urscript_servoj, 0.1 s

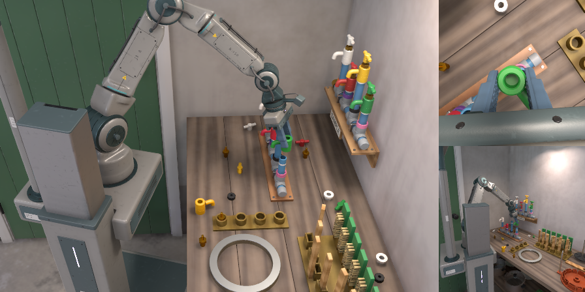R joints 27 36 -46 107 22 30 23, 268 -513 962, -10 -37 -93, -97 25 0, 31. Torso joints 523. Base. Camera -893 -564 1898, 75 17 -64, 23 -97 1
servoj([0.4781, 0.6365, -0.8053, 1.8623, 0.3868, 0.5276, 0.4031])
rq_move(184)
set_torso([0.523])
set_base([0.000, 0.000, 0.0000])

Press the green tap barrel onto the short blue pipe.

servoj([0.4797, 0.6515, -0.8024, 1.8654, 0.3967, 0.5188, 0.4191])
rq_move(254)
